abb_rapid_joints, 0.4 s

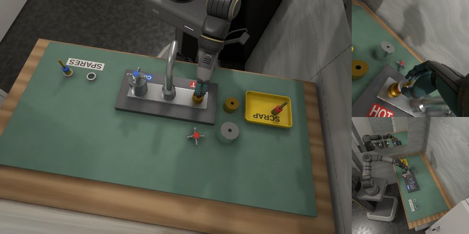R joints 73 -58 96 112 73 36 -19, 438 296 108, 4 1 -100, 97 22 4, 21, tips 13 24 104, 20 57 105, 5 57 105. Torso joints 482. Base. Camera 752 372 616, -35 -16 -92, -53 85 5
MoveAbsJ [73.1,-57.6,95.5,111.6,73.3,36.2,-19.1], vmax, fine, tool0;
g_MoveTo 20.8;
Set_thumb [12.7,23.8,104.3];
Set_index [20.3,57.2,105.5];
Set_middle [5.4,57.1,105.4];
Set_torso [482.1];
Set_base [0.0,0.0,0.0];

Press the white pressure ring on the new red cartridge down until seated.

g_MoveTo 13.1;
Set_thumb [12.7,26.8,104.3];
Set_index [20.2,51.2,105.4];
Set_middle [5.4,52.1,105.4];
Set_base [0.1,0.0,0.0];
